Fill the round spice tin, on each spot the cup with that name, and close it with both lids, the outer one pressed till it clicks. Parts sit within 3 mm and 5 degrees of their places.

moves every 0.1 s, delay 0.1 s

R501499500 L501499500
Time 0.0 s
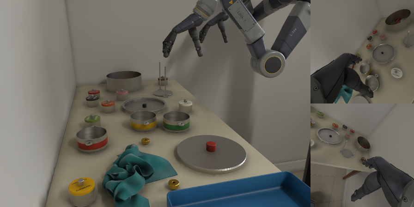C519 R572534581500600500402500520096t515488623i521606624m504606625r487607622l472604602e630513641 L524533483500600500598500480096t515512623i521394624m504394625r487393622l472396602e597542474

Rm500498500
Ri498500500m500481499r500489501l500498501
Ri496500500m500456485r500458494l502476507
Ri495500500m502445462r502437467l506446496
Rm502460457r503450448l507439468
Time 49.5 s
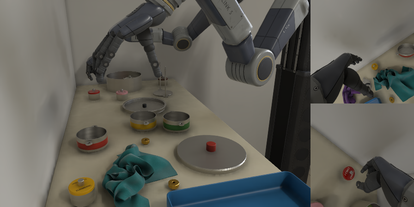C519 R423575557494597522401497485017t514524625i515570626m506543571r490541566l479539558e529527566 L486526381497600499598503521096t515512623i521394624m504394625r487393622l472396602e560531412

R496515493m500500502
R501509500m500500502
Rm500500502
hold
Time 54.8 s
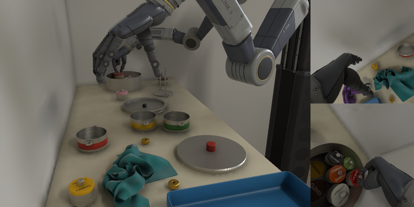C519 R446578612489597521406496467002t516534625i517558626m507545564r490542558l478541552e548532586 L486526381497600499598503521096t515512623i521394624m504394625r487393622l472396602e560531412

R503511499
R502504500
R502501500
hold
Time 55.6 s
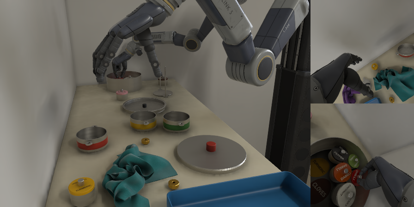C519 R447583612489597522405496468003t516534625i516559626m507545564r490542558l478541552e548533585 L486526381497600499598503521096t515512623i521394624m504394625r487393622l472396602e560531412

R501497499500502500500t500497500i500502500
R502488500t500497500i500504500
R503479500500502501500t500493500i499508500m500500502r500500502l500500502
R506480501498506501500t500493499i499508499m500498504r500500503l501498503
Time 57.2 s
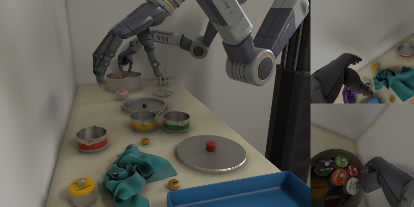C519 R457575614497600508410494543017t515524625i515569625m506543574r490541566l478539559e556542578 L486526381497600499598503521096t515512623i521394624m504394625r487393622l472396602e560531412

R508501501496517501500
R509502501496516500500
R508503501497513500500
R506505501498508500500
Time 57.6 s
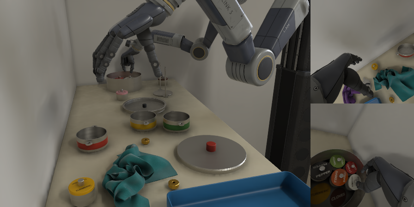C519 R460576614497600503422496563017t515524625i515569625m506543574r490541566l478539560e556543576 L486526381497600499598503521096t515512623i521394624m504394625r487393622l472396602e560531412

R504507500
R503505500500501500500
hold
hold
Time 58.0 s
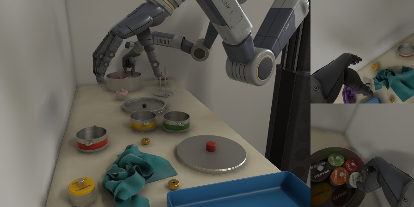C519 R461578614497600502425496566017t515524625i515569625m506543574r490541566l478539560e557544575 L486526381497600499598503521096t515512623i521394624m504394625r487393622l472396602e560531412

R502506500t500506499i500497500
R503512500i500496500
R503511500t500506500i500496500
R502506500i500495500
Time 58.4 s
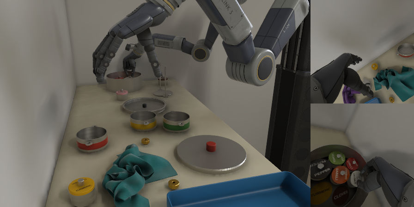C519 R461582614497600502424496565010t515530624i515566625m506543574r490541566l478539560e558544574 L486526381497600500598503521096t515512623i521394624m504394625r487393622l472396602e560531412

R502503500t500503500i500495500
Rt500504500i500495500
R501499500t500505500i500495500
Rt500504500i501495500
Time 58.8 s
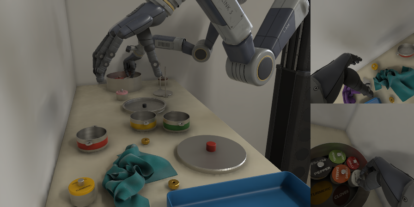C519 R462583614497600502424496565003t515534625i515561626m506543574r490541566l478539560e558545574 L486526381497600499598503521096t515512623i521394624m504394625r487393622l472396602e560531412

Rt500501500i500499500
Rt501504498i501495498r500500499l501501499
Rt501507497i501493497m501500497r500500497l501501497
hold
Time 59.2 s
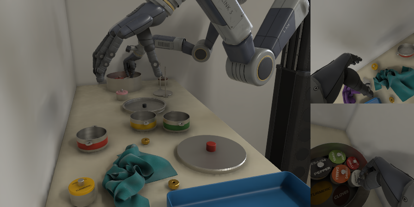C519 R462583614497600502424496565002t515534624i516559625m506543573r490541565l479539558e558545574 L486526381497600499598503521096t515512623i521394624m504394625r487393622l472396602e560531412

Rt501508498m500500497r500500497l500500497
R501498499m500500497r500500497l500500498
R502497499m500500497r500500497l500500498
R502497498i501493498m500500497r500500497l501501498
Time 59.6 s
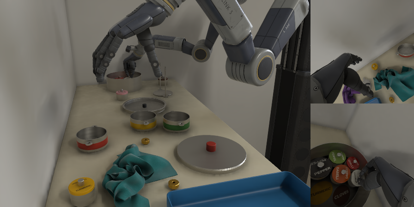C519 R461583614497600502424496565001t515535624i516559625m506544570r490540562l479539555e558545574 L486526381497600499598503521096t515512623i521394624m504394625r487393622l472396602e560531412

R502499498
R501500498m500500497r500501498l500501498
R501501499
hold
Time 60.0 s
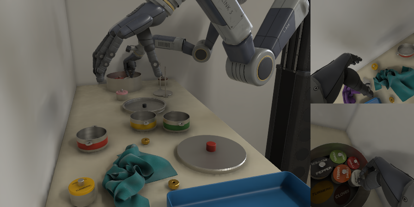C519 R462583613497600502424496565001t515535624i516560625m507544566r490541559l479541553e558545573 L486526381497600499598503521096t515512623i521394624m504394625r487393622l472396602e560531412

Rm500501498r499501499
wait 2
R501499500500501500500t500503499i500496499m500500501
R501499500500502500500t500499500i500499500m500499501r501500500
R501498499500502500500t500498500i500501500
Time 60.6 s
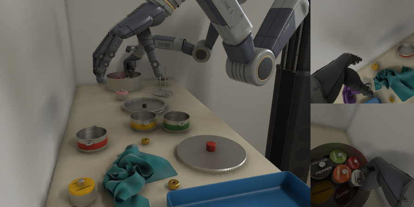C519 R462583613497600502425496566002t515535624i516560625m507545564r490542558l478541552e558545573 L486526381497600499598503521096t515512623i521394624m504394625r487393622l472396602e560531412

R501497499500502500500t500498500i500503500
R501488500t500497500i500504500
R499479499500502500500t500492500i499508500m500500502r499499502l500500502e496496506
R490479492500507500500m500501504
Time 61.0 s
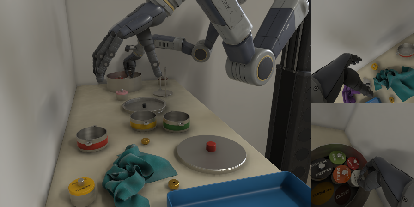C519 R462581613498600503427496568006t515532624i516563625m507544565r491542558l479541552e557545573 L486526381497600499598503521096t515512623i521394624m504394625r487393622l472396602e560531412

R481484486500512500500m500500504l501497503
R476492483500515500500m500501504r500500502l501498503
R476497483500517500500t500499500m500500502l501499503
R477499483500517500500m499500502r500500502l500500502
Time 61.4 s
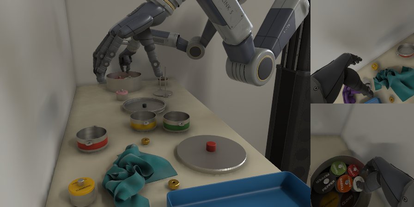C519 R453574608498600503441497580016t515525624i515569625m507544570r490541561l479539556e545538573 L486526381497600499598503521096t515512623i521394624m504394625r487393622l472396602e559531412

R478500484500517500500m499500502r500500502l500500502
R479502484500516501500m500500502r500500502l500500502
R481504485500514501500m500500502r500500502
R487506489500509500500m500500502r500500502
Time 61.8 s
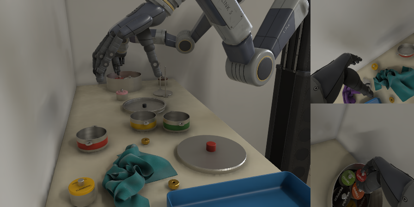C519 R443575601499600503462497592017t515525624i515570625m506544572r490541564l479539559e532529568 L486526381497600499598503521096t515512623i521394624m504394625r487393622l472396602e559531412

R494507494
R499505498r500499501
Rm500500501
hold
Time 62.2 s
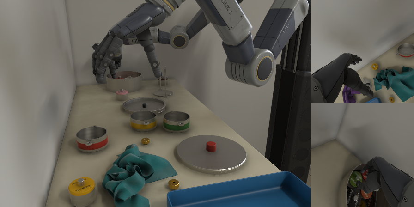C519 R440578599499600503467497594017t515525624i515570625m506544574r490541565l479539559e529527566 L486526381497600500598503521096t515512623i521394624m504394625r487393622l472396602e560531412

hold
hold
R501505500t500504500i500496500
R502511500i500495500
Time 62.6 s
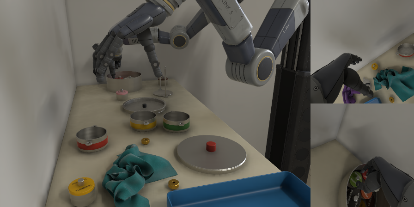C519 R439578599499600503467497594016t515525624i515570625m506544574r490540566l479539559e529527566 L486526381497600500598503521096t515512623i521394624m504394625r487393622l472396602e560531412

R502510500t500504500i500495500
R502506500t500504500i500495500
R502502500i501495500
Rt500503500i501494500
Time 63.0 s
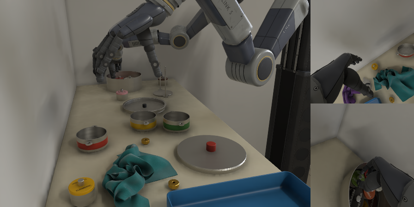C519 R440582599499600503467497594007t515531624i515562626m506544574r490540566l479539559e529527566 L486526381497600500598503521096t515512623i521394624m504394625r487393622l472396602e559531412

Rt500503500i501494500
Rt500504500i500495500
Rt500504500i500500499
R501499500t500502499i500495498
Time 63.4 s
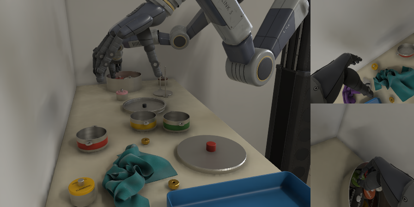C519 R440582599499600503467497594003t515533625i516559626m506544574r490540566l479539559e529527566 L486526381497600499598503521096t515512623i521394624m504394625r487393622l472396602e559531412

Rt500506498i501491497m500500497r500501498l500501498
Rr500500497l501500497
Rm500500497r500500497l501501497
R502498500t501507498i501493498m500500497r500500497l501501498
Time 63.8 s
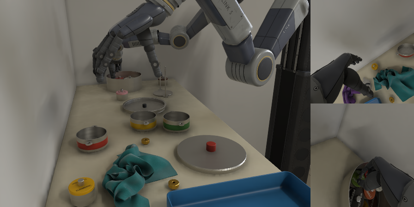C519 R440583599499600503467497594002t515533624i516557625m506544571r490540563l479539556e529527566 L486526381497600500598503521096t515512623i521394624m504394625r487393622l472396602e559531412

R502497501m500500497r500500497l500500498
Rm500500497r500500497l500500498
R501499502
Rm500500497r500501498l500501498
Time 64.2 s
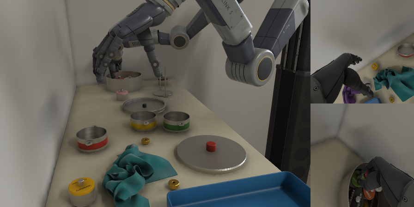C519 R440582599499600503467497594002t515533624i516557625m506544568r490540560l479540554e529527566 L486526381497600500598503521096t515512623i521394624m504394625r487393622l472396602e559531412

R502500500
hold
Rm500500498r500501499l500501499
hold
hold
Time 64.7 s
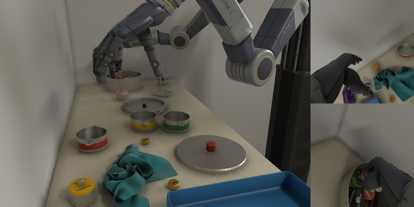C519 R440583599499600503467497594002t515533624i516557625m507544565r490542558l478541552e529527566 L486526381497600500598503521096t515512623i521394624m504394625r487393622l472396602e560531412

Lm500501500
Li498500500m500515500r500508501l500501501
Li496500500m500547485r500538496l502520507
Li495500500m501555465r502563471l505552498
Lm502540454r502553451l507562471
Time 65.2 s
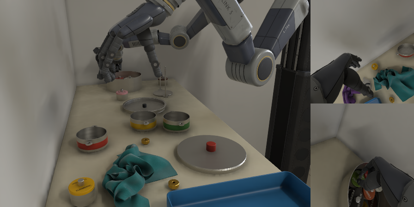C519 R440583599499600503467497594002t515533624i516557625m507544565r490542558l478541552e529527566 L486526381497600500598503521085t515512623i518395624m504429618r487420621l473409608e560531412

Li498500500m502517465r502525452l505540452
Ll502513464
Lr501500491l500500483
hold
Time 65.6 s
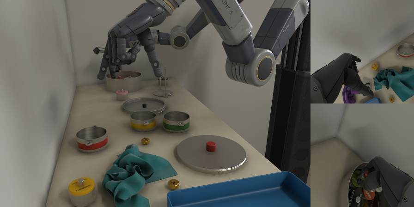C519 R440583599499600503467497594002t515533624i516557625m507544565r490542558l478541552e529527566 L486526381497600500598503521072t515512623i515395624m506457575r490460567l478462563e560531412

Rt500503499i500497499 L498504499t500492501i500508501r500500499l500499497
R501499500500499500500t500501500i500499500 L493513498500498500500t500488501i500511501
R501499500500498500500t500499500i500502500 L486524496500495500500t500487501i500512501
R501499500500497500500t500497500i500503500 L480534494500492500500t500487500i500513500
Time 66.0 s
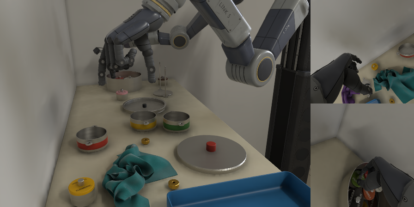C519 R440582599499600503466497594004t515532624i516558626m507544565r490542558l478541552e529527566 L484530380497600500597503523057t515503624i515404625m506457575r490460567l478461560e560531413

R502493500t500496500i499504500 L476540493500490500500t500487500i500514500
R502481500t500492500i499509500m500500502r500500502l500500502 L475542492499488501500t500487500i500512500
R501467500500498500500t500495500i499509500r500499504l501498503 L475542492499486501500t500488500i500513500
R501455500500494500500m500499507l500499503 L475542492499486501500t500490500i500512500
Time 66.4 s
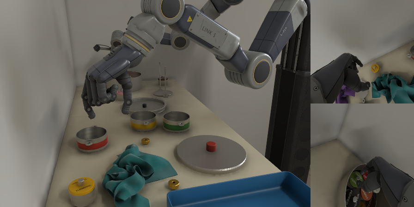C519 R440575599499600503463497593015t515525624i515566626m507544566r490541560l478541554e530528567 L472550377497600499591503541031t515485624i515422625m506457575r490460566l478461560e560534417

R503448499500491500500r500500504l501498503e501496511 L475542492499486501500t500491500i500505500
R504446498500489500500m500500505r500501503l501498503 L475542492499486500500t500497500i500501500
R511449493500488500500r500500502l501499503 L476541494500488501500t500494499i500509499m500500499r500500499l501500499
R521456485500488500500m500500502r500500502l500500502 L480538494499490501500t500499500i500503500l501500500
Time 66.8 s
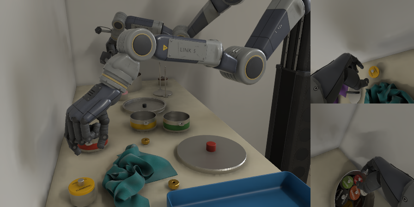C519 R441553598498600503449496586017t515525624i515570626m507543572r490541564l479538558e532527572 L460569374498600499582503558019t515477624i515430625m506457574r490460566l478461560e555530419

R532467477500487500500 L487531496499493501500t501492499i501508499l501500499
R539478472500486499500r500499501l500500501 L495519497500496501500t500500501i500497500l500500501
R543488469500486499500r500499501 L500510499i499497500
R545495468500486500500m499500501e527522497
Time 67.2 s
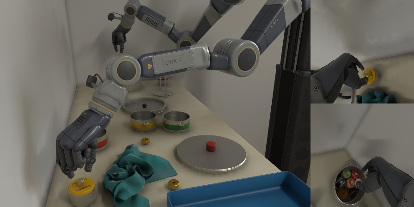C519 R454542588497600503434496575016t515525624i515570626m507543573r490541565l479539559e538533572 L456578373498600498578503563014t516474624i516433625m506457574r490460566l479461560e552526418

R545500468499486500500 L501500500
R545501467499485499500
R544501466499485499500 Lt500500499
R544501467500486499500
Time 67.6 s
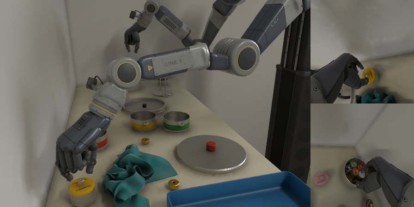C519 R475542572496600502418495557016t515525624i515570626m506543574r490540566l479539559e554546568 L456579373497600498578503563017t515476625i515431625m506457574r490460566l478461560e552526418

R544501467500486499500
R545501467499486499500
R545501468499487499500
R544501468500488499500
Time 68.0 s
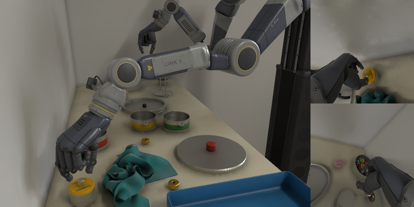C519 R491542559496600502409496541016t515525624i515570626m506543574r490540566l479539559e564551563 L456579372497600498578503563017t515476624i515431625m506457574r490460566l478461560e552526418

R544501468500488499500
R543501468499489499500
R538500472499492499500
R528500479500495499500
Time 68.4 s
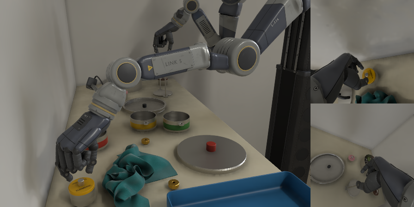C519 R511542544496600501403496524016t515525624i515570626m506543574r490540566l479539559e580555552 L456579372497600498578503563017t515476624i515431625m506457574r490460566l478461560e552526418

R517501488500497500500
R507501496
hold
hold
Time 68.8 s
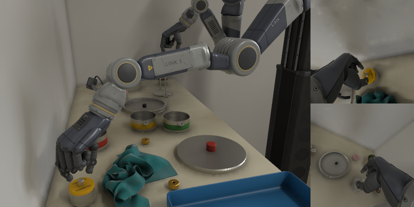C519 R515542540496600501402496522016t515525624i515570626m506543574r490540566l479539559e584556549 L456579372497600498578503563017t515476624i515431625m506457574r490460566l478461560e552526418

hold
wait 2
R501501501
hold
hold
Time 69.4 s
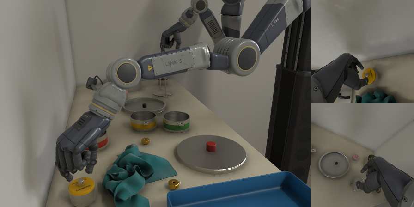C519 R515542541496600501403496522016t515525624i515570626m506543574r490540566l479539559e584556549 L456579372497600498578503563017t515476624i515431625m506457574r490460566l478461560e552526418

L502498500
hold
L502500501t500497500i500503500
L501505501t500496500
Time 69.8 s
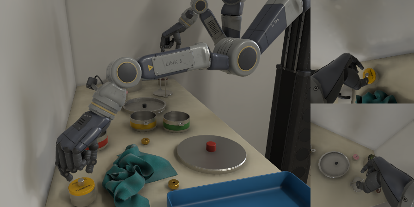C519 R515542541496600501403496522016t515525624i515570626m506543574r490540566l479539559e584556549 L456579372497600498578503563017t515475624i515431625m506457574r490460566l478461560e552526418

L501510501i500504500
L501509501t500497500i500504500m500499501
L501506501t500497500i500504500
L501503501i500504500
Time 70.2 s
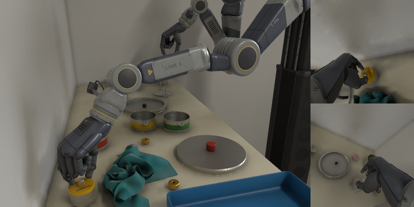C519 R515542541496600501403496522016t515525624i515570626m506543574r490540566l479539559e584556549 L456582372497600498577503563011t515472624i515435625m506457574r490460566l478461560e552526418

Lt499497500i500504500
Lt499497500i500504500
Lt500497500i501504500
Lt500497500i500504500
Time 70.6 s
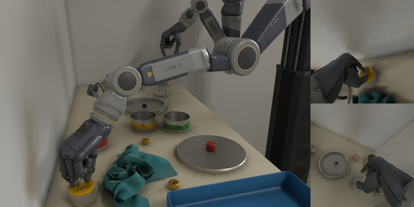C519 R515542541496600501403496522016t515525624i515570626m506543574r490540566l479539559e584556549 L456583372497600498578503563005t515468624i515439625m506456575r490460566l478461560e551525418

Lt501500500i500501500l500500499
Lt501496499i501505498m500500498r500499499
Lt501494498i501506497m500500497r500500497l501500497
Lt500493498i501507498m500500497r500500497
Lm500500497r500500497l501499497
